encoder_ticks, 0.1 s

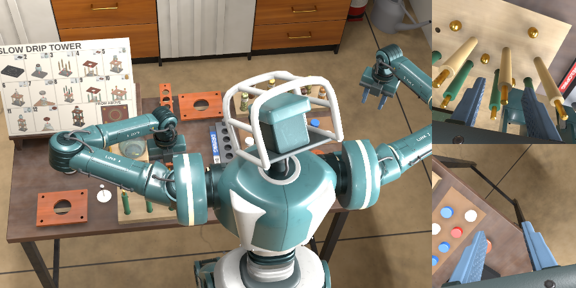R joints 110 72 -113 98 -85 85 -121, 438 -417 220, -1 0 -100, -58 -81 0, 44. L joints 104 68 -119 134 -89 78 67, 287 254 160, -16 -1 -99, 7 -100 0, 46. Torso joints 408. Base. Camera -739 278 1708, 58 -9 -81, -12 -99 3
3295,2872,760,3158,1084,3016,672,44,3233,2826,694,3569,1040,2938,2810,46,408,0,0,2048

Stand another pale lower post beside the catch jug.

3295,2872,760,3157,1084,3016,672,44,3199,2817,680,3558,1003,2909,2813,46,409,0,0,2048
